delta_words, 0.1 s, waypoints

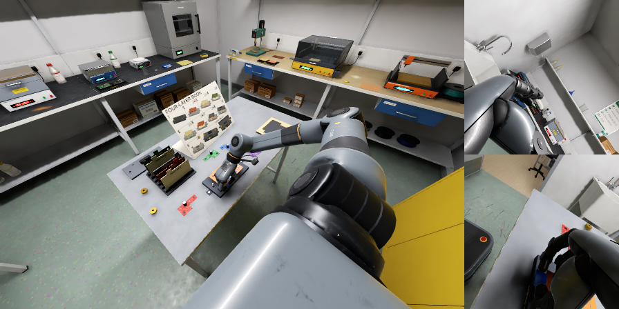R -23 630 383, 5 100 -4, -77 1 -64, 7, tips 17 29 107, 25 61 109, 6 44 70, -13 40 63. L -547 214 -264, -20 -15 97, 98 -1 20, 96, tips 17 13 122, 29 -106 123, 6 -107 125, -18 -107 121. Base. Head -44 47. Camera 664, 0 73 68, 100 0 0

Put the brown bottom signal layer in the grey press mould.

R down 3 tipnear 1 tipright 2 close 2t500500500i500497499m500500499r500500500 L near 1 B500500500 E502500
